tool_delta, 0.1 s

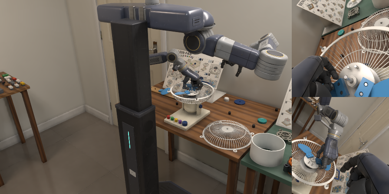R 406 497 1285, -20 96 21, -66 -29 69, 51, tips 15 2 124, 15 92 126, 6 43 74, -10 40 66, -22 39 60. L 234 658 1406, 1 100 0, -97 1 25, 24, tips 16 -19 106, 16 -74 107, 7 -43 73, -10 -40 65, -22 -40 57. Base. Camera 811, -3 44 90, 100 6 0

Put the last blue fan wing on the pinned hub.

R500500500500500500501t500499501i500500500m500500500r500500500l500500500 L499500494500500500503t500502500i500498500m500499500r500500501l500500502 B500500500
